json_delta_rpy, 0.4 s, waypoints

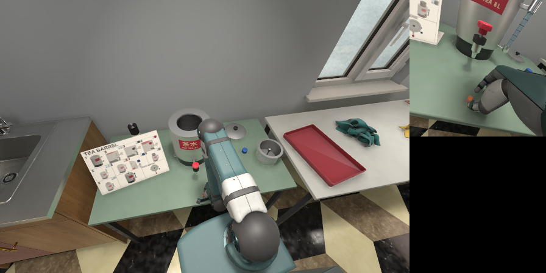R 387 24 38, 14 30 -95, 91 -41 0, 14, tips 15 26 125, 15 66 126, 6 43 74. Base. Camera 15 149 990, 63 -21 -75, -32 -95 0

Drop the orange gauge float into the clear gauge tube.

{"arm": {"position": {"x": 1.3, "y": 3.8, "z": -20.0}, "rotation": {"roll": 0.1, "pitch": 0.0, "yaw": 0.3}, "thumb": {"thumb_x": -0.3, "thumb_y": 0.6, "thumb_z": -0.5}, "index": {"index_x": -0.1, "index_y": -0.2, "index_z": -0.5}, "middle": {"middle_x": -0.3, "middle_y": 0.2, "middle_z": -0.2}}}
